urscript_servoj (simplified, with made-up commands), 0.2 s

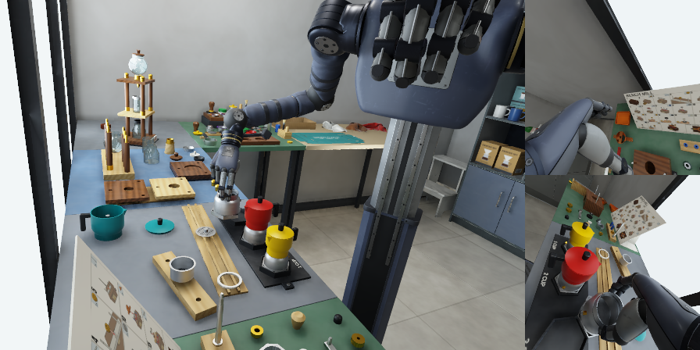R joints -54 14 43 114 78 -59 -69, 160 -433 124, 1 0 -100, 92 39 1, 56, tips 14 11 124, 24 82 125, 6 83 125, -10 43 55, -22 42 51. L joints 88 16 -63 84 51 -97 55, 630 39 537, 0 0 -100, -100 0 0, 96, tips 15 12 123, 21 -106 124, 4 -106 125, -13 -107 122, -28 -104 102. Torso joints 900. Base. Camera 949 86 538, -83 -43 -35, -50 86 11
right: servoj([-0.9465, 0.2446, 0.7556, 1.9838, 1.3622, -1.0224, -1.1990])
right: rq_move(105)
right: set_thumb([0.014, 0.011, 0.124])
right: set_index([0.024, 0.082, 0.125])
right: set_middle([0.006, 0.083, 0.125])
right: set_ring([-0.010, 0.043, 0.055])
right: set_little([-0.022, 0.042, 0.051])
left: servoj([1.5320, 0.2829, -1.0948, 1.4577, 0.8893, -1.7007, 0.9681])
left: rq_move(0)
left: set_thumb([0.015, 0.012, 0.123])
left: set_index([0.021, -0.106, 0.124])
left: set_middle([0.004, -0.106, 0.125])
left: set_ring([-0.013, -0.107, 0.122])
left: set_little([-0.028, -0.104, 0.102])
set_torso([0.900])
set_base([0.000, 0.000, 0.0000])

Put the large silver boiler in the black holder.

right: servoj([-1.0009, 0.1625, 0.8051, 1.9391, 1.4409, -1.0466, -1.3657])
right: rq_move(145)
right: set_thumb([0.015, 0.038, 0.120])
right: set_index([0.023, 0.070, 0.124])
right: set_middle([0.006, 0.067, 0.122])
right: set_ring([-0.010, 0.042, 0.056])
right: set_little([-0.021, 0.041, 0.051])
left: servoj([1.5326, 0.2814, -1.0955, 1.4559, 0.8886, -1.7004, 0.9680])
set_base([0.000, 0.000, -0.0001])
